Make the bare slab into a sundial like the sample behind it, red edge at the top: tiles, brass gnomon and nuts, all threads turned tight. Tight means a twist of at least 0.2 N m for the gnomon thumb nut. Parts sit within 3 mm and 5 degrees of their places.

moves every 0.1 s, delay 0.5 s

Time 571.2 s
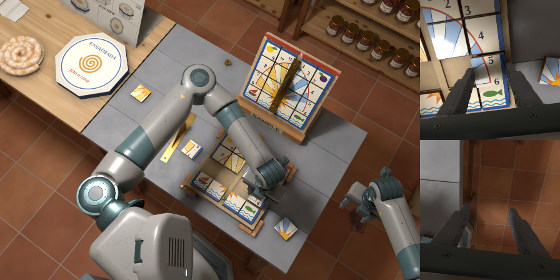C569 R622831316500600500581499441068e631756232 L546843330500600500584500446057e492763394

hold
hold
hold
hold
hold
R497498501 L498498500
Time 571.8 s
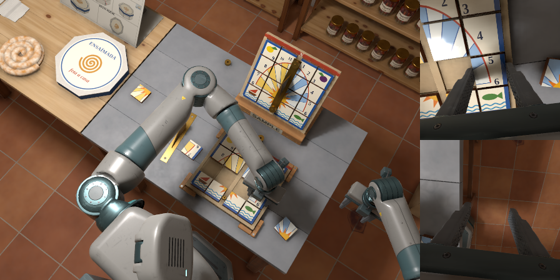C569 R622831316500600500581499441068e631756232 L546846329500600500584500446057e492765393

R489493504 L498492500
R478489509 L497483501500500500505
R460489518e499492525 L492469508500497500500e490478506
R443492525e497491538 L484458518500494500500
R430495531 L471455534500488500500
R423497534 L458460548500483500500
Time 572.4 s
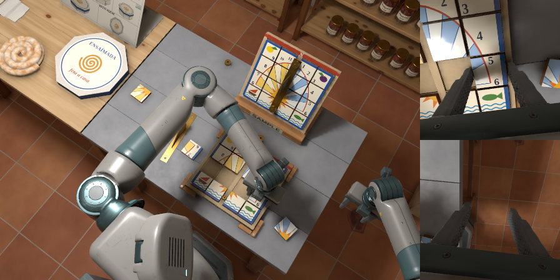C569 R622831316500600500581500441068e631756232 L546846329500600500584500446063e492766393

R419498535 L448472560500478500500
R418499536e485497567 L442483566500476500500
R418500535e480496570 L440492567500475500500
R418499536e475495572 L438496567500474501500
R417499535e470497573 L437498567500474501500
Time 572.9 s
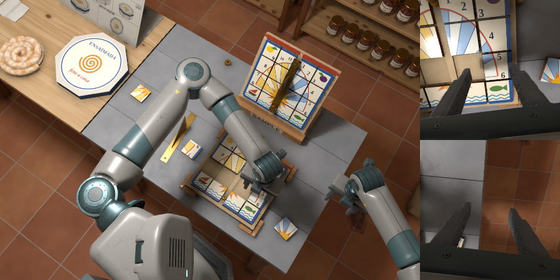C569 R607828323501600500581499441068e630753242 L542835334500600500587500450068e486757397

R417499536501500501500e464499574 L436499567500474501500
R418499536e459499572 L435499565500474501500
R418500535 L434500564501474501500
R419500535 L433500562501474501500e410504490
R419499535 L432499561501475500500e412506484
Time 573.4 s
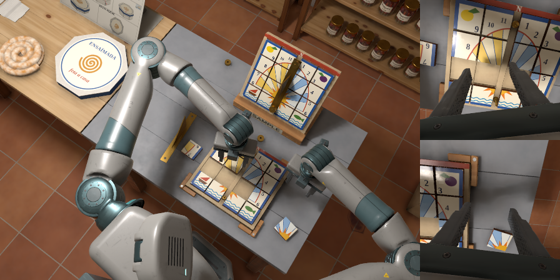C569 R575828337501600499581499441068e623751269 L520827359501600500598499481068e452753410

R419499535 L431499560501475500500e417505479
R419499535 L430499559501474500500
R419500534 L429500557500474501500
R420501534 L429500556500474501500
R423507532 L428505555500474501500
